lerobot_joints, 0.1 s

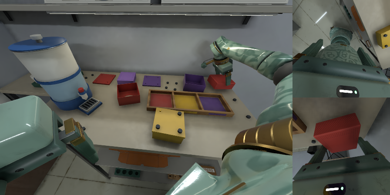R joints 120 87 -108 73 -159 122 -115, 356 -739 69, -27 -41 -87, 83 -56 0, 100. L joints 147 23 -89 127 164 -97 130, 281 50 227, 0 0 -100, 0 -100 0, 110. Torso joints 233. Base. Head -35 43. Camera 180 -48 412, 60 -42 -68, -57 -82 0
{"right_j1.pos": 119.8, "right_j2.pos": 87.3, "right_j3.pos": -108.3, "right_j4.pos": 72.8, "right_j5.pos": -159.0, "right_j6.pos": 121.9, "right_j7.pos": -114.6, "right_grip.pos": 91, "left_j1.pos": 147.5, "left_j2.pos": 23.1, "left_j3.pos": -89.4, "left_j4.pos": 126.6, "left_j5.pos": 163.8, "left_j6.pos": -97.0, "left_j7.pos": 129.5, "left_grip.pos": 100, "t1.pos": 233.1, "forward.pos": 0.0, "left.pos": 0.0, "turn_left.pos": 0.0, "pan.pos": -35.1, "tilt.pos": 42.9}

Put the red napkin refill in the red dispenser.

{"right_j1.pos": 121.7, "right_j2.pos": 87.3, "right_j3.pos": -107.0, "right_j4.pos": 73.8, "right_j5.pos": -163.0, "right_j6.pos": 126.7, "right_j7.pos": -118.5, "right_grip.pos": 89, "left_j1.pos": 147.5, "left_j2.pos": 23.1, "left_j3.pos": -89.4, "left_j4.pos": 126.7, "left_j5.pos": 163.8, "left_j6.pos": -97.0, "left_j7.pos": 129.6, "left_grip.pos": 100, "t1.pos": 233.2, "forward.pos": 0.0, "left.pos": -0.1, "turn_left.pos": 0.0, "pan.pos": -35.0, "tilt.pos": 42.9}
